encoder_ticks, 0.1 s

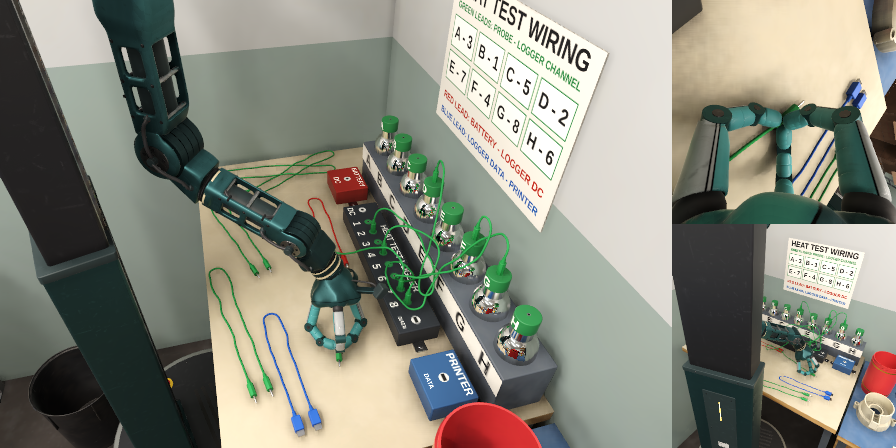R joints 49 -9 76 9 -32 108, 234 -279 6, -23 -52 -82, -96 -2 28, 5, tips 0 -12 136, 7 4 134, -11 6 135. Torso joints 837. Base. Camera -55 -745 797, 39 65 -65, 86 -51 1
2606,1951,2912,2145,1682,3281,5,0,-12,136,7,4,134,-11,6,135,837,0,0,2048

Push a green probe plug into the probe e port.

2605,1943,2933,2141,1672,3285,0,0,-7,132,5,3,134,-5,2,130,836,0,0,2048
